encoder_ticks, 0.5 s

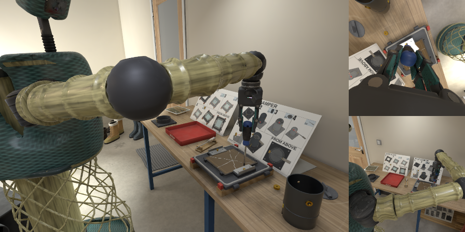R joints 104 41 80 90 -79 -89 160, 824 -207 268, 0 1 -100, -93 37 0, 31. Torso joints 661. Base. Camera 522 -894 568, 3 94 -33, 100 -5 -6
3229,2518,2956,3071,1145,1036,3863,31,661,0,0,2048

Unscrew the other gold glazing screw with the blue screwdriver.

3234,2516,2949,3071,1144,1039,3903,22,661,0,0,2048
